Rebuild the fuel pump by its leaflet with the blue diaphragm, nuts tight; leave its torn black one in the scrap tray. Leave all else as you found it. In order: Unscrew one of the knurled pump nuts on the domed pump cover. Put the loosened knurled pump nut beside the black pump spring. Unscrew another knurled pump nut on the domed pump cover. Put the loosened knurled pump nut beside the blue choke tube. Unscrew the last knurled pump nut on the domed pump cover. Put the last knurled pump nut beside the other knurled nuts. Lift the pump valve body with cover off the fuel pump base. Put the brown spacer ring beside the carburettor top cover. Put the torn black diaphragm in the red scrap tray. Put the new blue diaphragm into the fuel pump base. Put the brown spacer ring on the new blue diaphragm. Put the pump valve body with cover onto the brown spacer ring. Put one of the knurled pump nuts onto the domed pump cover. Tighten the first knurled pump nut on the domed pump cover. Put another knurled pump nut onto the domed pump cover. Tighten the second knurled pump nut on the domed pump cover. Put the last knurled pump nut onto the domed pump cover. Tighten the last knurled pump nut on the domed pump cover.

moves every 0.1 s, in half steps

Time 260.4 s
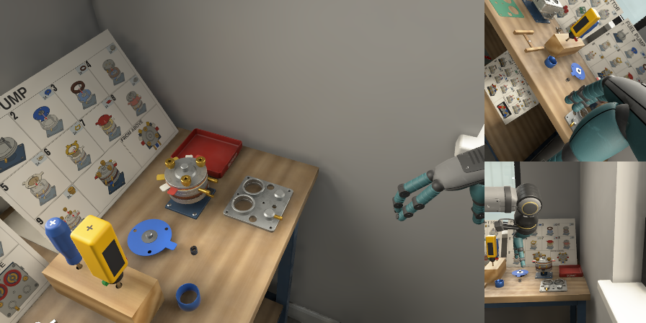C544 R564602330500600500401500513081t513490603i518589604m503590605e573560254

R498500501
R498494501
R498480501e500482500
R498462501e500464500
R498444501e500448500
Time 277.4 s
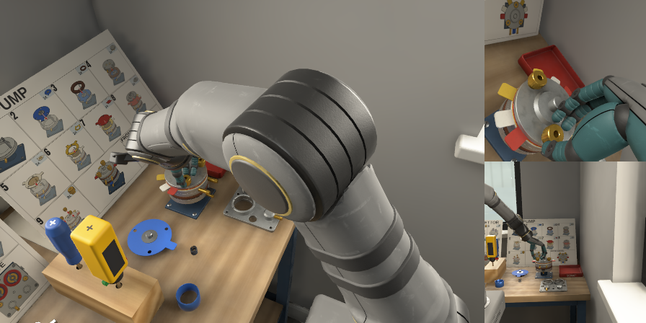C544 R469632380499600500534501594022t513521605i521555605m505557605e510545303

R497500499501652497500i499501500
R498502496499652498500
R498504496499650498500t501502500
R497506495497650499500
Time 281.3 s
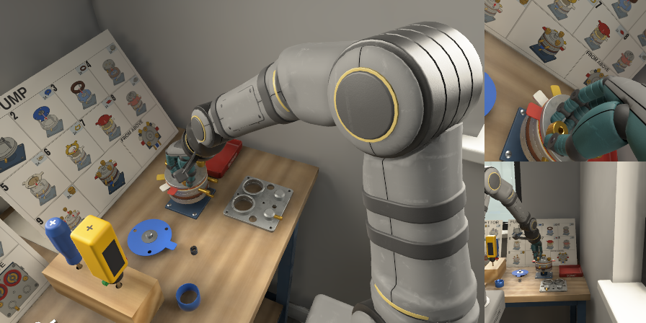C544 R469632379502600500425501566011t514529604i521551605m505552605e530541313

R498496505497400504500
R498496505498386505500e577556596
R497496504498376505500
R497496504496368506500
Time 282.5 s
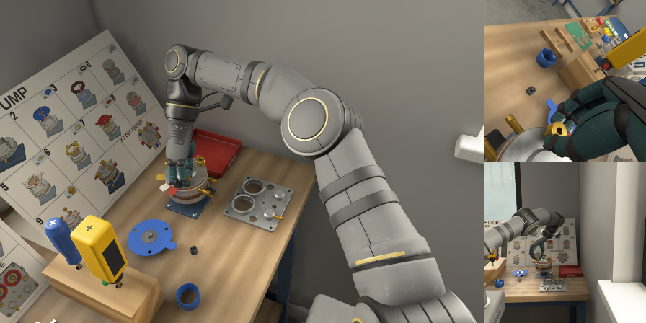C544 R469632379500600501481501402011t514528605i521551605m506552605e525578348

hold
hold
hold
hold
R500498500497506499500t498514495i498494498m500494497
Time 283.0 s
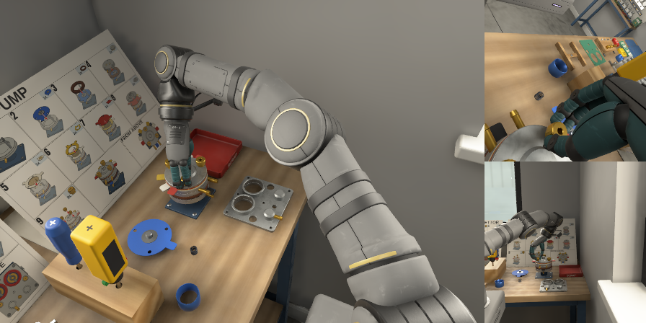C544 R469632379500600501492501400011t514528605i521551604m506552605e519581347

R500498500497514499500t499506498i499498499m500497499
R500498500497538499500t500499500i500501500m500501500
R498498501500566500500t500499500m500501500
R500498500500600500500t500499500i500501500m500502500
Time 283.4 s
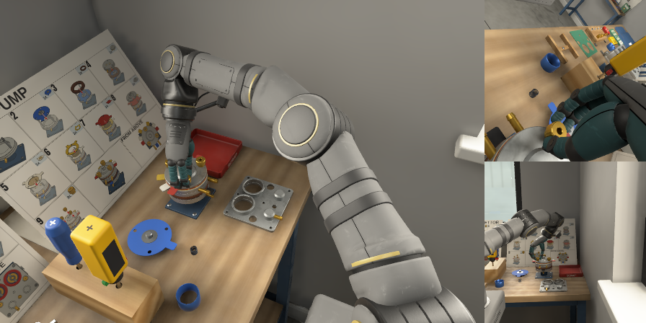C544 R469632379500600500476500403015t514526605i521552605m506553605e524579348

R500496500500624500500t500498500i500502500m500502500
R502496499498642501500t500497500i500503500m500503500
R502496499498648501500
R502498499498652501500i500500499
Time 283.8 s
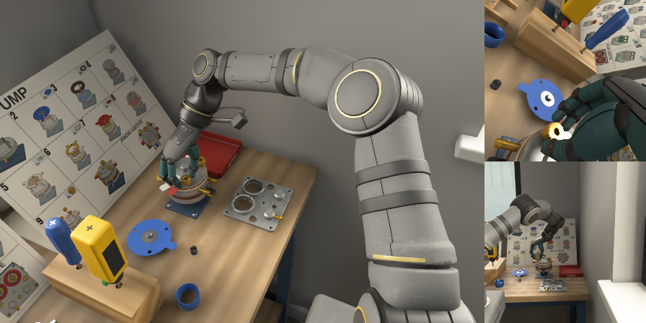C544 R468632379500600501418501443020t513523605i521555605m506556605e540563343

R503500501498652501500i500499500
R503500501498652501500
R503502501500648500500
R503502501500630500500
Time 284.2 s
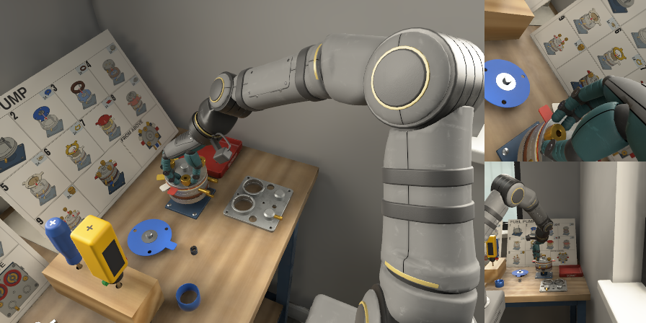C544 R469632379501600499403501522021t514522605i521555605m506556605e541548327

R502498504502610499500i500501500
R502496504503594501500t499500500e432468422
R500494504503586501500i499501500
R499496503503582501500e431488435
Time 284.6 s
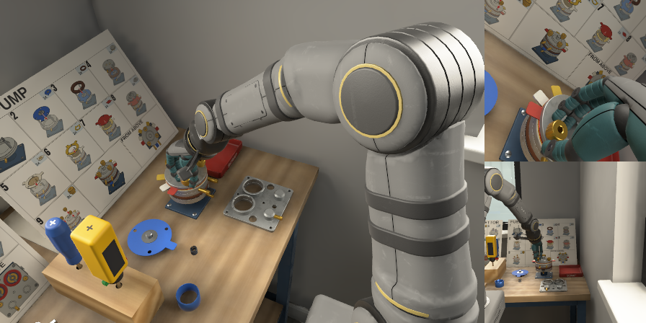C544 R469633379501600499431501572021t513522605i521555605m506556605e530541314

R496496502502580499500
R500496504502582499500m499500500
R503496507502598499500e433512457
R506496508502622499500
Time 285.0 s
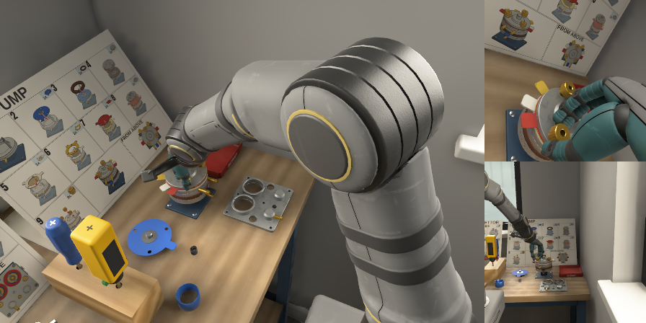C544 R468632378500600499469501595021t513522605i520555605m507555605e519541305

R507500510504640498500
R503500507504650498500m498501501
R499498503503650496500m499500500
R497500499501650497500
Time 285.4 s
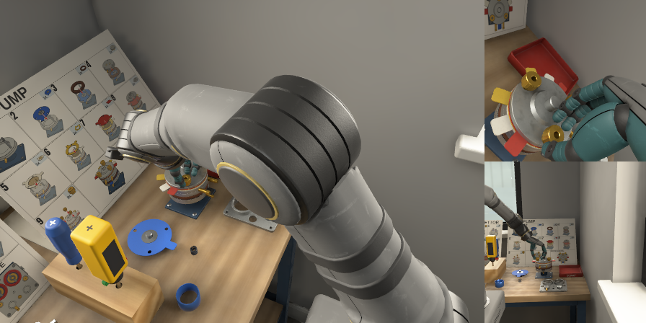C544 R469632380499600500546500589022t512521605i520556605m505556606e505548303

R498502496499650498500m501500500
R498504496499652498500t501502499
R498504496497650499500
R498506496497648499500
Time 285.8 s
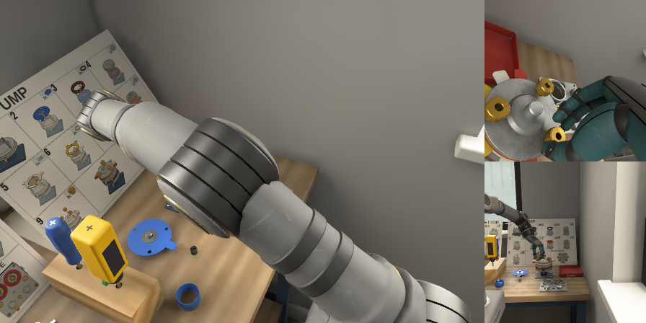C544 R469631380500600502597500526021t513523604i520556605m506556605e493564312

R500506496496616500500
R500504496496572500500
hold
R501502497
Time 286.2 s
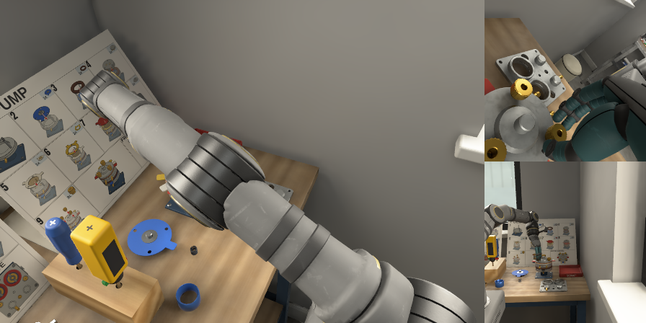C544 R469632379500600501597500475020t513523604i520556605m506556606e491576323

hold
hold
R500500500
Ri500501501m500498500
Rt500503501i500497501m500494500
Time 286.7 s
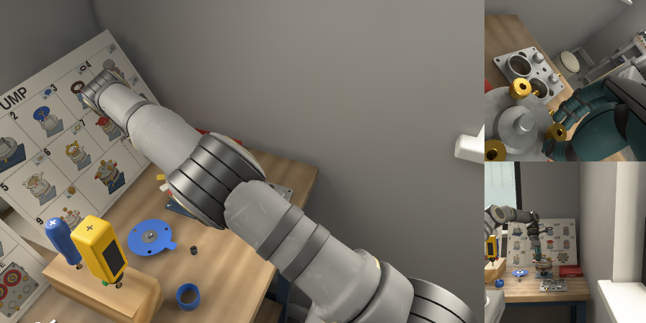C544 R469632379500600500597500474020t513523604i520556605m506556606e492576323

Ri500496500
Rt500504501i500494500m500494500
Rt500501500i500494500m500499500
Ri500494500m500500499
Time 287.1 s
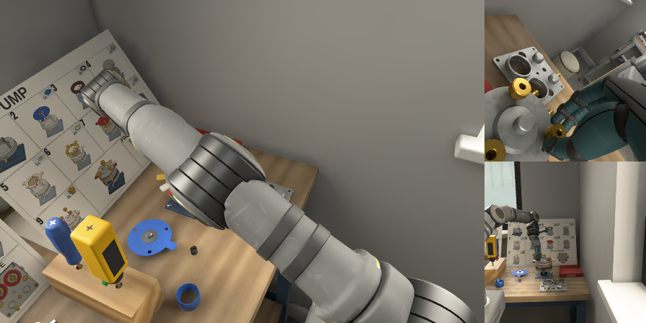C544 R469632379500600500597500474014t513525605i520551606m506552606e492576323

Rt500508498i500498499m499495498
Rt501514496i499496498m499492497
R500500500500498500500t501515496m499492497
R500500500500470500500i499495498
R500500500500430500500
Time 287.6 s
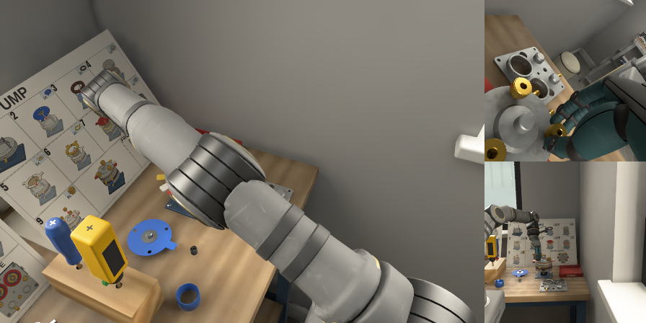C544 R469632379500600500597500477011t513527605i520550605m505551606e492575323

R500498500500394500500
R500498500500374500500t500513496m500492497e527398416
R501498502500366500500t500515495i498494498
R502498499500364500500t500516494i498494498m500491496
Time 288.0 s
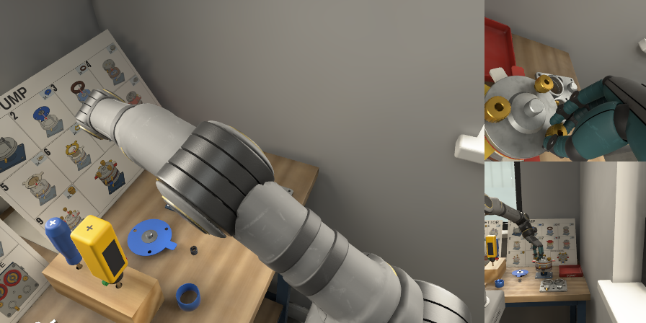C544 R469632380500600500592500538011t514527605i520549605m505551606e494561310

R502498499500364500500t500518494m500491496
R502498499500366500500
R502498499500366500500t499518494i499494498
R503500501500366500500t498518494
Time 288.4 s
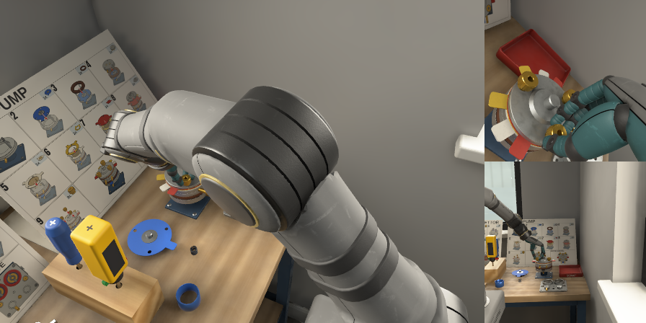C544 R468632379500600500541500591011t515527605i519549605m505550605e506548303

R503500501500370500500
R503500501498374501500
R503500501498384501500
R504500503499398503500
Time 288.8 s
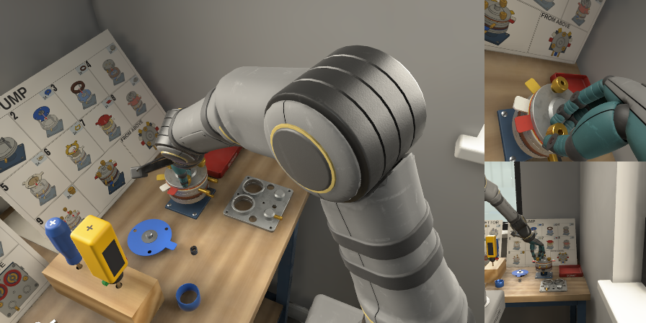C544 R468632379501600499471502596010t515528605i520550605m505551606e519541305

R504500503501410502500
R502502504501416502500t497516494i499492497e574504562
R502502504499414503500
R502500504499408503500e578526580
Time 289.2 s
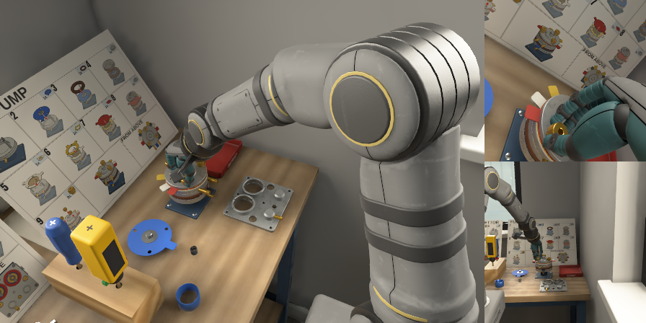C544 R469632379502600500428501570010t514528605i520550605m505552606e531541314

R500498504497398504500
R500496504498386505500
R498496505496374506500
R501496506496368506500
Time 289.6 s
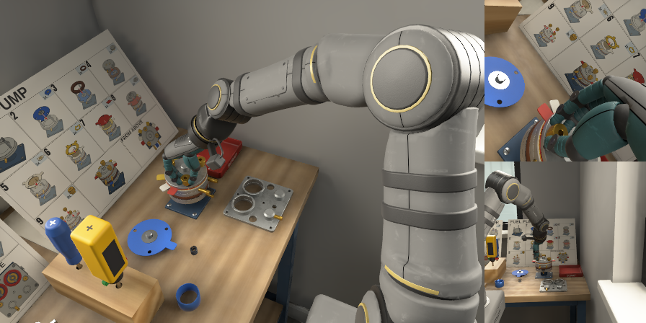C544 R469632379502600501401502516011t513527605i520549605m505551606e542548328

R499498507497366504500
R500498504497366504500
R500500504498366501500t497518493i499495498
R500500504498366501500
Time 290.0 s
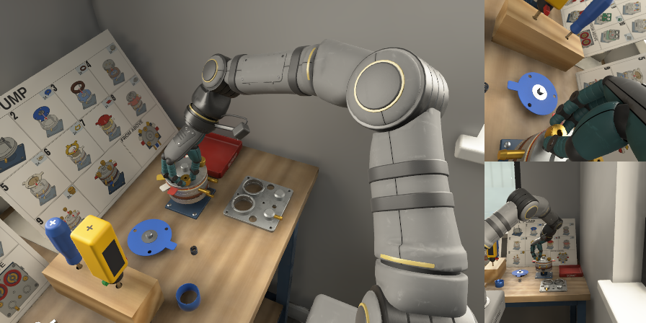C544 R469632379500600501417501444011t514526605i520549605m505551605e541563342

R498500505498366501500
R499500503497366499500
R498500501497386499500
R498500501496426497500t496516494i498492497
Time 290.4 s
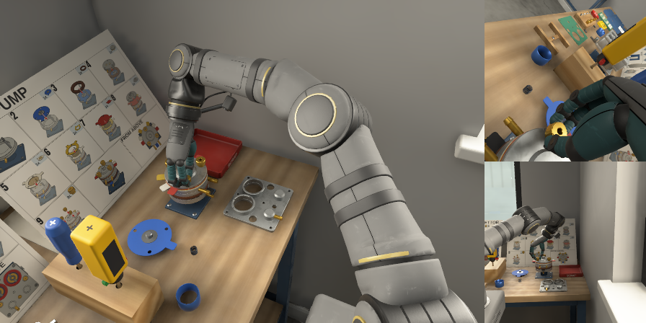C544 R469632379499600501476501403011t513528604i521550605m505551606e525578348

R499500498497464499500
hold
hold
R497500499
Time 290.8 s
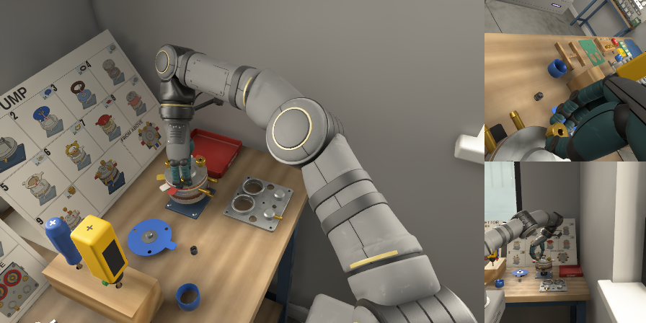C544 R469632379499600500492500400011t512527604i521549605m505552606e520581347

hold
hold
R497500499499504498500t499513496i498495499m500492497
R497498499499512498500t500505499i499498500m500497499
R497498499499538498500t500499500i500501500m500501500
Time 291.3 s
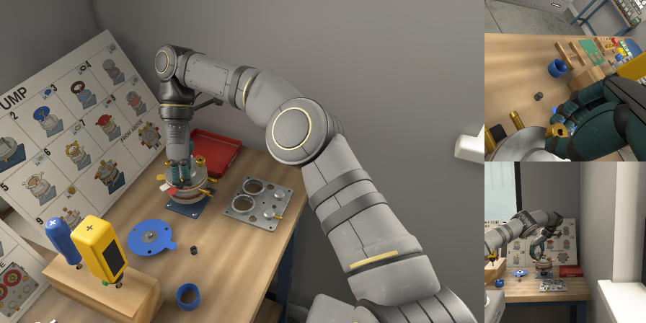C544 R469632379500600501490501400012t512527605i520550605m505552606e520581347

R498500501498566501500m500501500
R498498501498602501500t499499500i500502500m500502500
R500498500498626501500t499499500i500502500m500503500
R500496500498642501500t499497500i500503500m500504500
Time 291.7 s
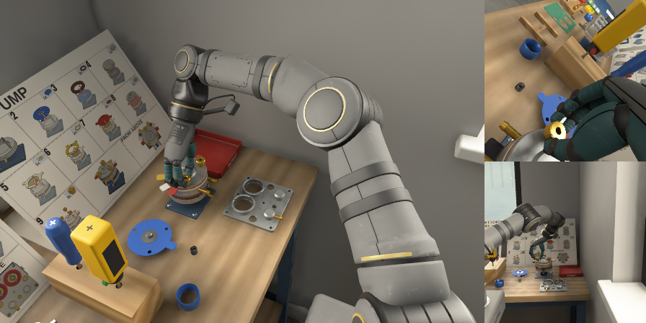C544 R468632379500600501447501415016t512524605i521553605m505554606e532572347

R502498499498648501500t500497499i500502499
R503498501498652501500
R503500501498652501500
R504500503498652501500
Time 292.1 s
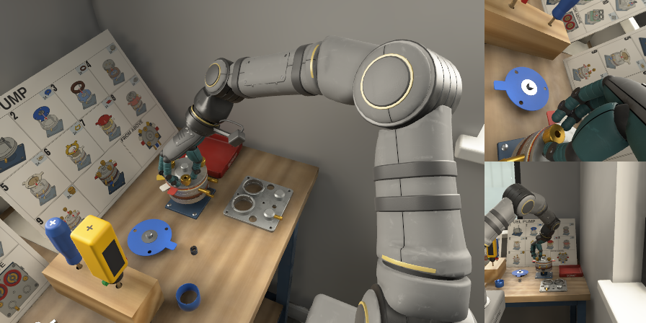C544 R468632379501600501402501480022t511521604i521555604m505557606e543555336

R504502503500648500500t501501501
R504500503500632500500i500500501
R501498502501612502500i499501501
R501496502501596502500e433468419
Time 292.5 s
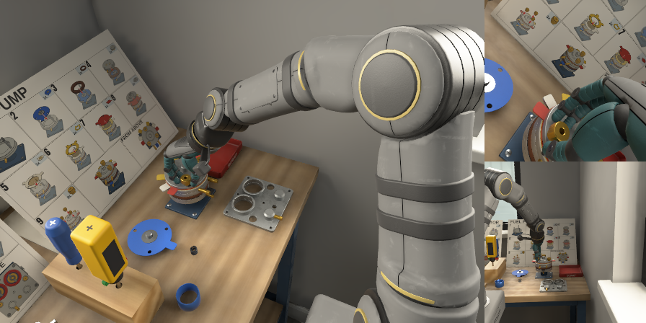C544 R469633379502600499415502553021t512522605i521555605m505556606e536543319

R500496504503586501500
R499496503503582501500m500501500e431490435
R499496503502580499500
R502496504502582499500
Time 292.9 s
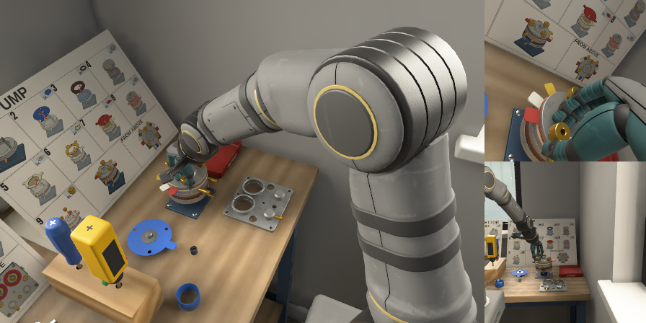C544 R468632378500600499448501585021t512522605i520556605m506557606e525540309

R503496507502598499500
R504498509502620499500m499501500e420524467
R505500511504640498500e412540482
R502500508504648498500m499501500
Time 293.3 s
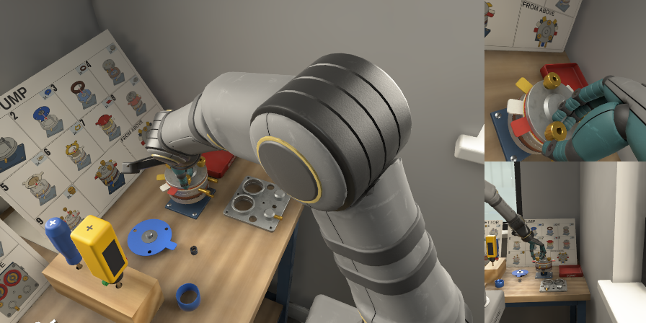C544 R469632379499600498505502600021t512522605i520556605m505556605e513543303

R498498501503652496500
R499500498501652497500
R498502496499652498500t501501499
R498504496499650498500t501502499
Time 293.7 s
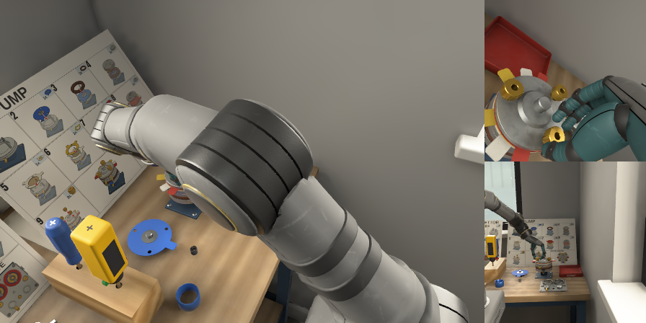C544 R469631380499600501578500563022t512521605i520556605m505557605e498555306

R498504496497650499500
R498506496497648499500
R500506496496616500500
R500506496496570500500
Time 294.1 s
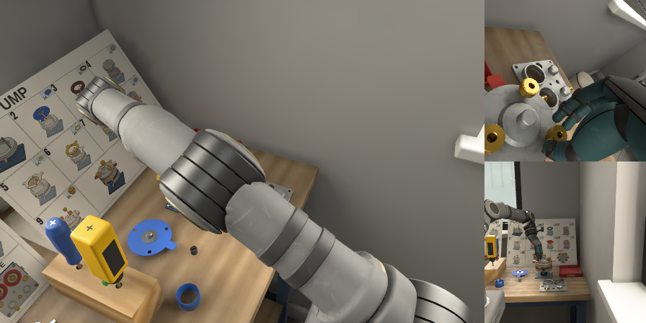C544 R469631380500600502599500488021t513523604i520556605m505557605e491572320

Rt500499500
R501502497496510502500
hold
R500500500
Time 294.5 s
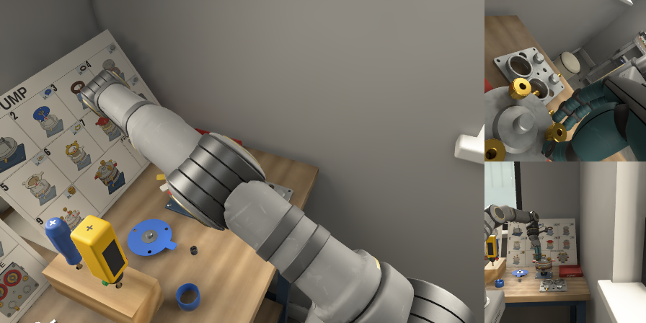C544 R469632379500600500597500474022t513522604i520556605m505557605e492576323

hold
hold
Rt500503500i500496500m501496500
Rt500504500i500495500m501495500
Rt500504500i500495500m500495500
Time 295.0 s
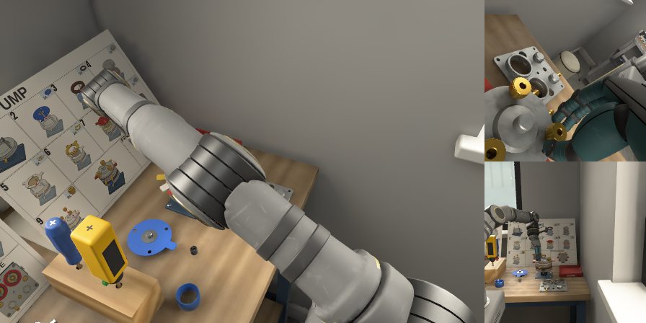C544 R469632379500600500597500474017t513524604i520553605m506554605e492576323

Rt500504500i500495500m500495500
Rt500503499i500498499m500498499
Rt501509497i499496498m500496498
Rt501515495i498493497m499494496
Rm499493496
R500498500500488500500t501514495i499492497m500493497
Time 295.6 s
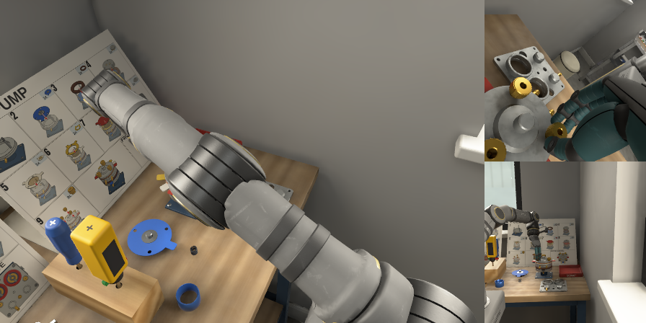C544 R469632379500600500597500474012t513527604i520551605m505551604e492576323

R500498500500450500500
R500498500500410500500
R500498500500382500500i498493498
R501498502500370500500
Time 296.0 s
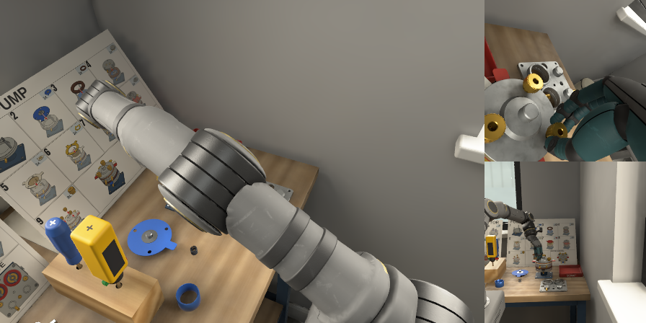C544 R469632379500600500599500512012t513527604i520550605m506552605e492567315

R501498502500366500500e552398429
R502498499500366500500
R502498499500366500500
R502498499500366500500
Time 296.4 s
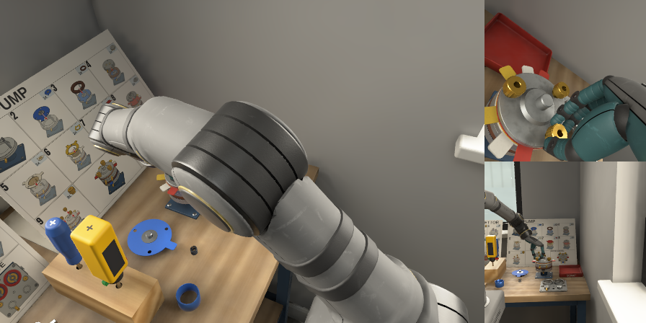C544 R469632379500600500565500576012t514526604i520549605m506551605e501552305

R502498499500364500500
R502498499500366500500
R502500499498372501500
R502500499499380503500
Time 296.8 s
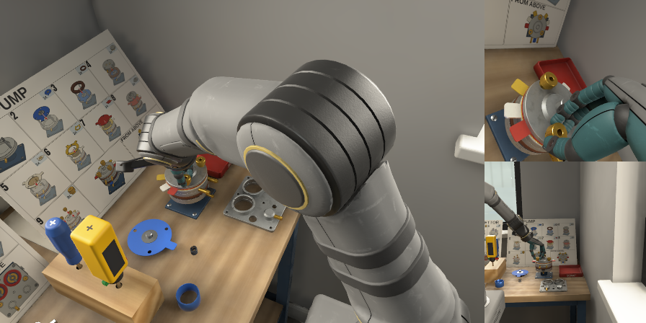C544 R469632379501600499495501600012t514526604i520550605m506551605e514543303

R503500501499392503500t498514496
R501500502501404502500
R502500504501414502500e575500560
R502500504499416503500
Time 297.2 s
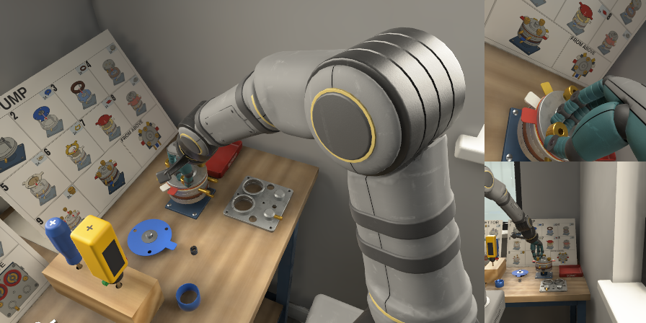C544 R469632379501600500441501581012t514527604i520551605m506552605e526540310

R502500504497412504500e578520576
R500498504497404504500
R500496504497392504500
R500496504496380506500
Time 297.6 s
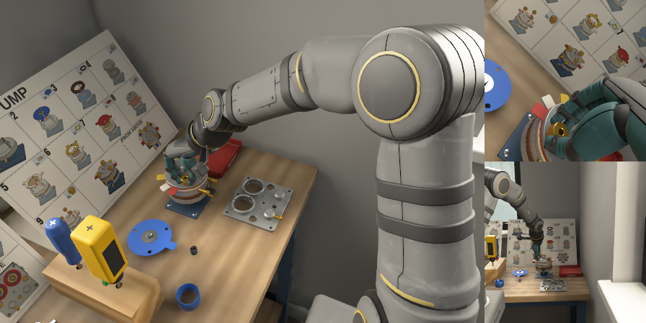C544 R469632379502600501409502541012t513527604i520550605m506552605e538544322

R500496504496372506500
R500496504496368506500
R500498504497366504500
R500498504496366502500
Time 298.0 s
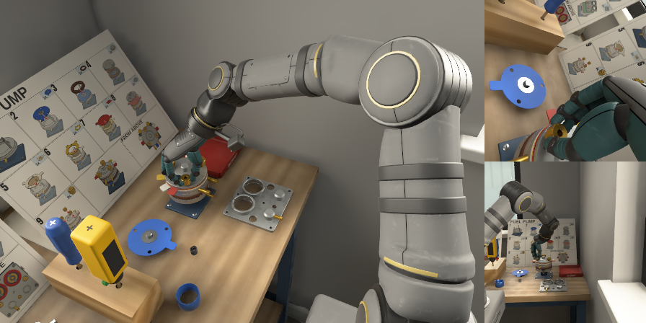C544 R469632379501600501405501470012t513526604i520550605m506551605e543557337

R499500503498366501500
R499500503498366501500
R499500503497366499500
R499500503497372499500
